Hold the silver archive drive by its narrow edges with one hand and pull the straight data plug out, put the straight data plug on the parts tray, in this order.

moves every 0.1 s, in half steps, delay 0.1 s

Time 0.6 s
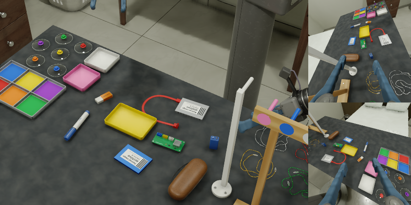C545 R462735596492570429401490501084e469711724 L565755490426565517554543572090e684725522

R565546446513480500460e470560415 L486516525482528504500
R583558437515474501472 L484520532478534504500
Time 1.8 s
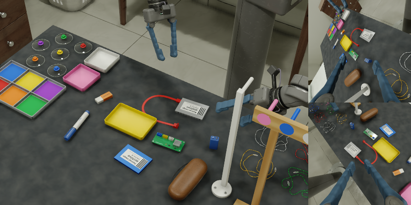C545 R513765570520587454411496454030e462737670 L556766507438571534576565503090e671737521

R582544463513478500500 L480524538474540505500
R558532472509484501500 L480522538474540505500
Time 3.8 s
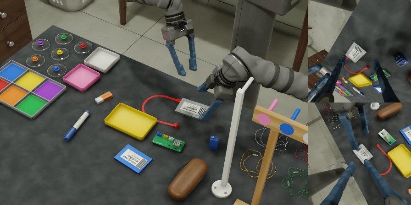C545 R528773563525590464418500443030e467741651 L539786538468591526498527404090e639755524

L480524533474540504500e466520517
L479522534476538505500
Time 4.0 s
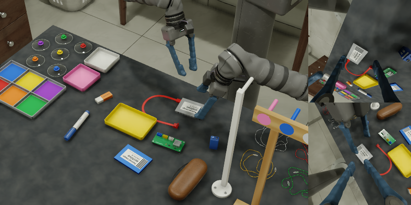C545 R528773563525590464418500443030e467741651 L538788541470593523486519403090e636757525

L480522533476538505500
L482520532476536505500
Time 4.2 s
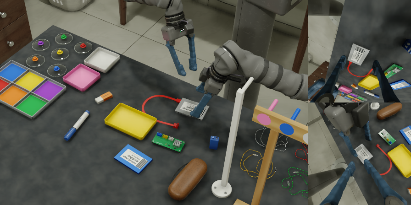C545 R528773563525590464418500443030e467741651 L536790544471594519475512404090e633758527

L486516526480530503500
L490510519486520503500
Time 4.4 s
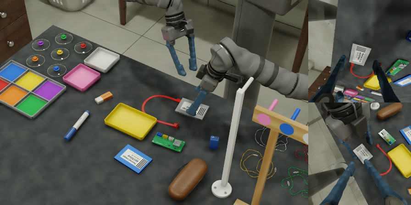C545 R528773563525590464418500443030e467741651 L534792547472595515464504407090e631760528

L495506508
L498502505498504501500
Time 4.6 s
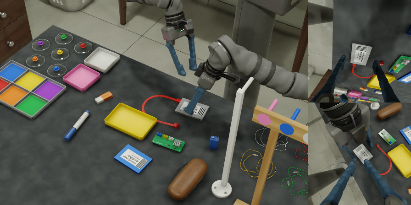C545 R528773563525590464418500443030e467741651 L533793548472595513459501409090e629761529

hold
hold
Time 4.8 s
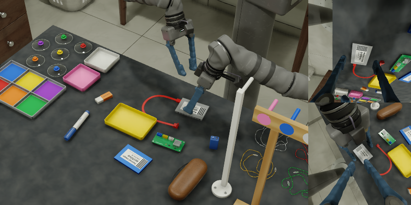C545 R528773563525590464418500443030e467741651 L533793549472595513458500409090e629761530

hold
L497512499
L496526500
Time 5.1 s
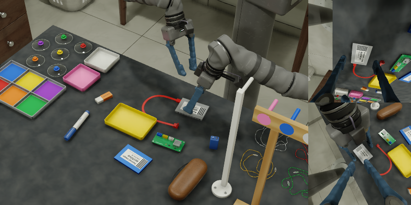C545 R528773563525590464418500443030e467741651 L533793549472595513458500409090e629761530

L494540502e502524527
L495546504500502500500
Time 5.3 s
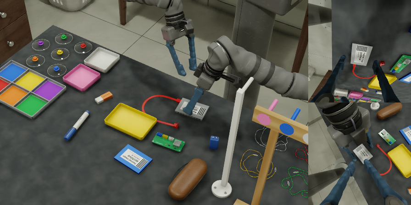C545 R528773563525590464418500443030e467741652 L533795548472595513458500409090e629762530

L497538503
L498526501
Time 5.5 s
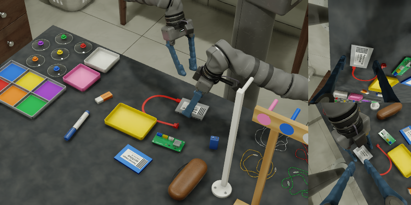C545 R528773563525590464418500443030e467741652 L532799549472595514458501409090e629764533

L500514500
hold
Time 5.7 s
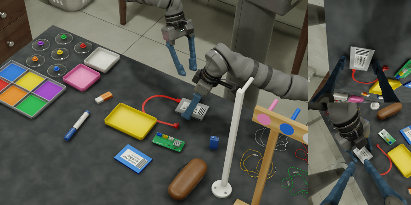C545 R528773563525590464418500443030e467741651 L532802549472595514457501410090e630765534

hold
hold
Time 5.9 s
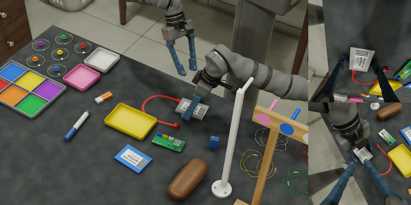C545 R528773563525590464418500443030e467741652 L532802549472595514457500410090e630766535

L500500500500500500468
hold
hold
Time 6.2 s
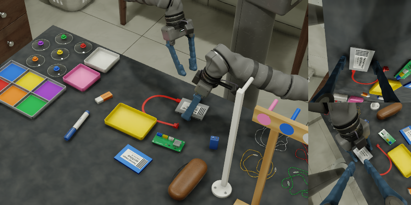C545 R528773563525590464418500443030e467741652 L532802549472595513457500410090e630766535

hold
hold
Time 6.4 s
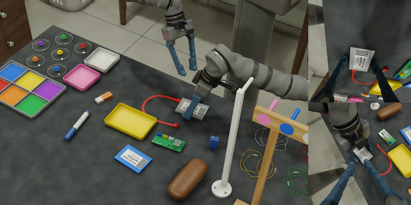C545 R528773563525590464418500443030e467741652 L532802549472595513457500410070e630765535

L500502500
L500496500
L500486500503504503500
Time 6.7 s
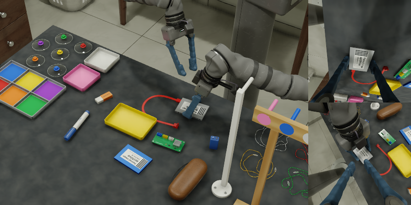C545 R528773563525590464418500443030e467741651 L532802549472595513457500410068e630765535

L500472500507510508500
L500458500511516513500
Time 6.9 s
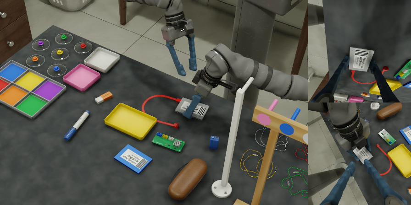C545 R528773563525590464418500443030e467741651 L532801549471595515456501410068e631765534

L498458501515522518500
L500468500519526521500
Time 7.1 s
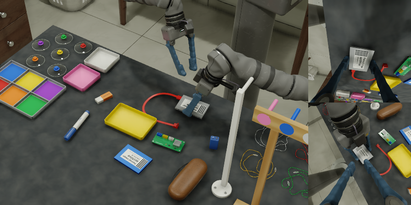C545 R528773563525590464418500443030e467741652 L532798549469593518453501412068e631764533

L500480500519530523500e528510511
L502486499520530525500e525514516
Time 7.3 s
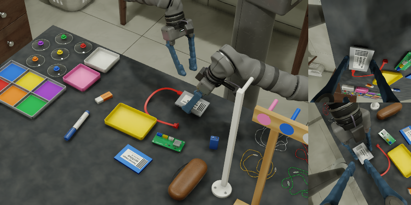C545 R528773563525590464418500443030e467741652 L532795549465590525446503416068e633764533

L500488500520530525500
L502488499520530525500
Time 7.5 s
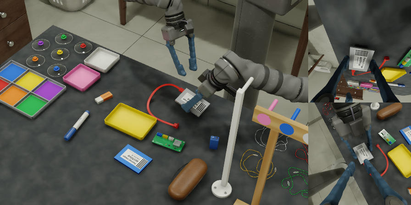C545 R528773563525590464418500443030e467741652 L532794549462586534438503421068e636765534

L502488499520530525500
L502488499520530525500
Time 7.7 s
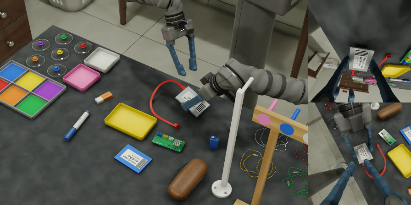C545 R528773563525590464418500443030e467741652 L532793549459581542431503428068e637766535

L502488499519526523500
L502490499516522520500
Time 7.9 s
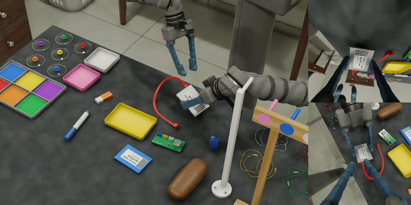C545 R528773563525590464418500443030e467741652 L533792549458575551425502434068e638766535

L502492499511516513500
hold
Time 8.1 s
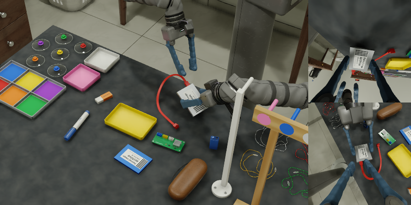C545 R528773563525590464418500443030e467741652 L533791549457568559419500441068e638766536

hold
hold
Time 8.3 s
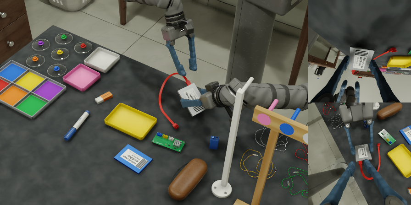C545 R528773563525590464418500443030e467741652 L533790549457567561418500443068e637766536

hold
hold
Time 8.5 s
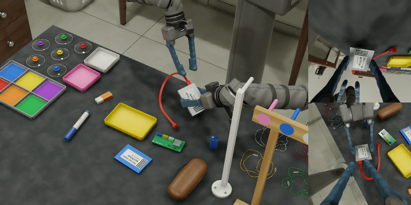C545 R528773563525590464418500443030e467741651 L533790549458567561418500443068e637766535

hold
hold
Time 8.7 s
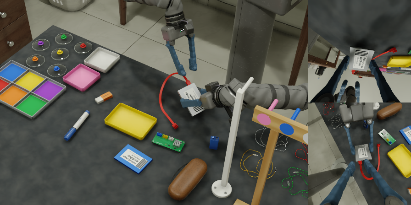C545 R528773563525590464418500443030e467741651 L533790549458567561418500443068e637766535

hold
hold
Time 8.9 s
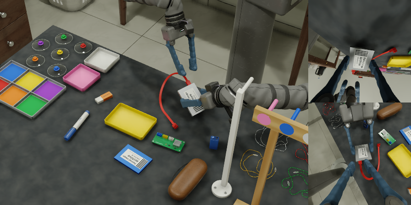C545 R528773563525590464418500443030e467741651 L533790549458567561418500443068e637766535

hold
hold
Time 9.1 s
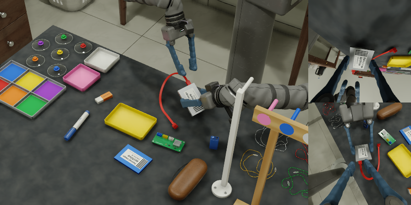C545 R528773563525590464418500443030e467741651 L533790549458567561418500443068e637766535

hold
hold
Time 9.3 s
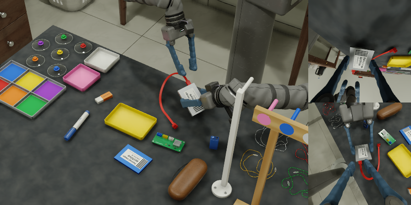C545 R528773563525590464418500443030e467741651 L533790549458567561418500443068e637766535

hold
hold
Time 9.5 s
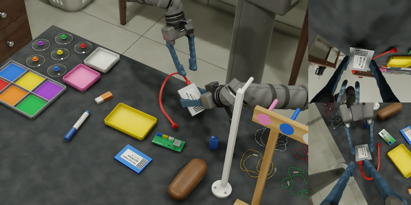C545 R528773563525590464418500443030e467741651 L533790549458567561418500443068e637766535

hold
hold
